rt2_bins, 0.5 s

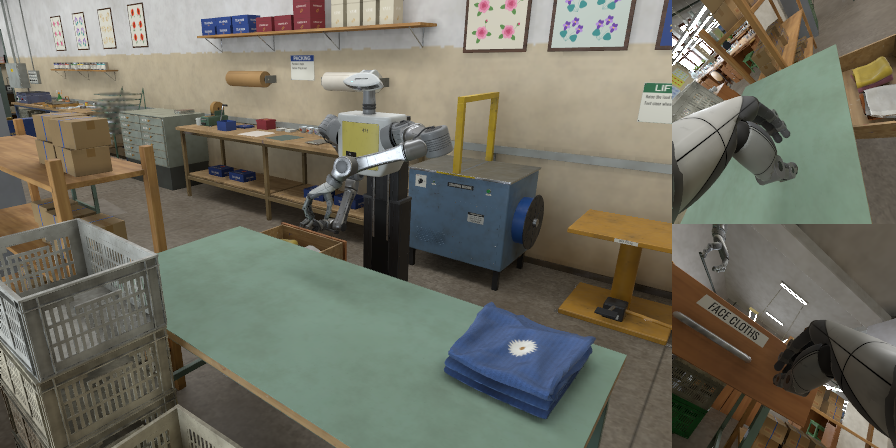R 199 -315 706, 91 0 -42, 42 1 91, 4, tips 17 41 134, 24 61 135, 7 61 136, -11 61 131. L 582 156 1010, 0 0 -100, -50 87 0, 42, tips 14 -22 134, 24 -79 135, 6 -80 135, -11 -80 131. Base. Camera 1885 1365 1600, -71 -62 -33, -65 76 -1

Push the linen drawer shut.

0 130 128 123 128 127 127 245 128 128 128 128 128 128 128 128 128 128 128 128 128 128 128 128 128 128 153 128 128 128 128 128 128 128 128 128 128 128 128 128 128 128
